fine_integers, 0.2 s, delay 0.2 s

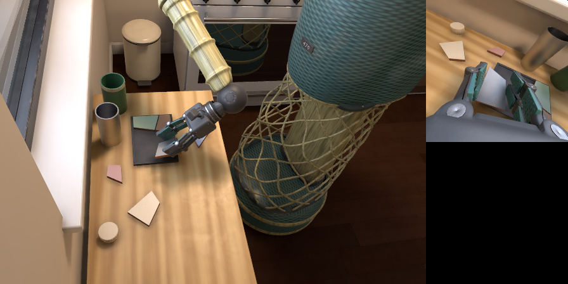R 712 78 83, 80 -7 -59, -9 -100 -1, 51. Camera 976 651 925, -36 -49 -79, -88 45 12
71239,7751,8299,27697,-1357,13993,5066

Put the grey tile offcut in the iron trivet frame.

72067,6112,6246,27075,-2760,13744,3925
